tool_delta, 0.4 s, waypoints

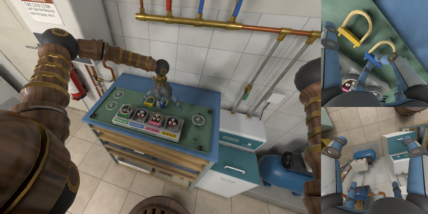R 820 449 152, 0 100 0, -25 0 97, 195, tips 0 -110 179, 109 0 179, 0 109 179, -109 0 179. L 5 664 605, 0 100 0, 31 0 95, 8, tips 0 14 178, 132 0 169, 0 -14 178, -133 0 168. Base. Camera 708, 0 75 66, 100 0 0

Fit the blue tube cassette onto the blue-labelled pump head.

R500500500m500500500 L518467430500500500492t500481488i495500503m500527481r506500504 B500500500
